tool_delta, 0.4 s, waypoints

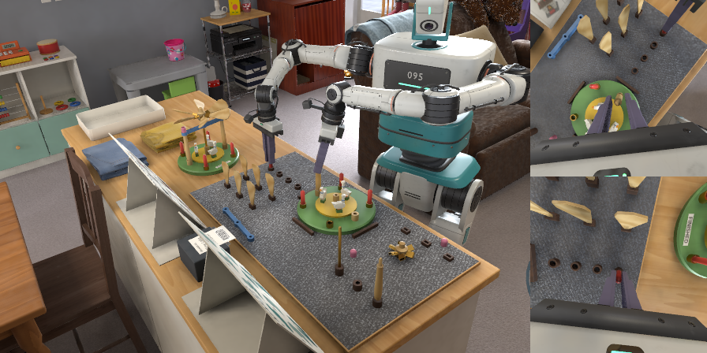R -43 831 1487, 0 100 0, -55 0 83, 12. L 117 746 1269, -24 97 4, 20 1 98, 30. Base. Camera 889, -4 52 85, 100 7 0

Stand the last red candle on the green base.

R502489468500500500488 L500499468500500500500 B500500500
